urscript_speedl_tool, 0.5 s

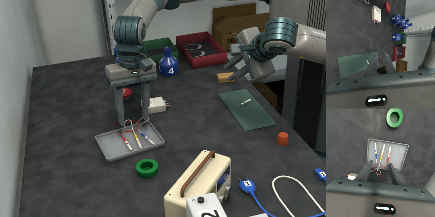R -129 623 982, -7 100 -3, -92 -7 -40, 60. L 160 541 1070, -33 66 67, -29 -75 60, 24. Camera 1488, -4 52 85, 100 7 0

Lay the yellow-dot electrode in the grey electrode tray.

speedl(in_tool([-0.012, -0.037, -0.073, 0.00, 0.00, 0.00]), a=5) # right
rq_move(135) # right
speedl(in_tool([0.000, 0.000, 0.000, 0.00, 0.00, 0.00]), a=5) # left
rq_move(207) # left
